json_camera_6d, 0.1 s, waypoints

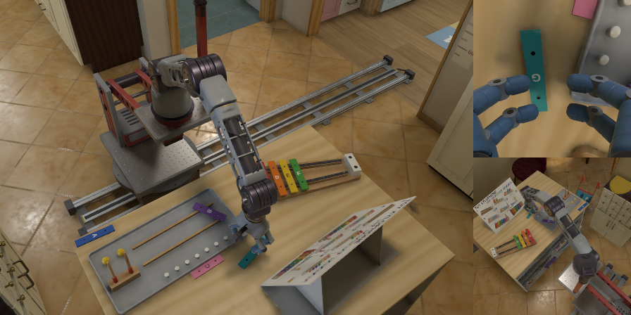R 40 256 1315, -8 62 78, -76 -54 36, 36, tips 18 -29 131, 18 23 131, -18 24 131, -18 -24 131. Base. Camera 1204, 2 -66 -75
{"arm": {"position": [0.040, 0.256, 1.315], "rotation": [-0.647, 0.562, -0.515, -0.758, -0.542, 0.362], "gripper": 0.036, "thumb": [0.018, -0.029, 0.131], "index": [0.018, 0.023, 0.131], "middle": [-0.018, 0.024, 0.131], "ring": [-0.018, -0.024, 0.131]}, "base": [0.000, 0.000, 0.000]}

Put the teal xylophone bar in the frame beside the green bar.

{"arm": {"position": [0.045, 0.261, 1.313], "rotation": [-0.647, 0.562, -0.515, -0.761, -0.510, 0.401], "gripper": 0.028, "thumb": [0.018, -0.023, 0.131], "index": [0.018, 0.021, 0.131], "middle": [-0.018, 0.022, 0.131], "ring": [-0.018, -0.022, 0.131]}, "base": [0.000, -0.001, 0.000]}
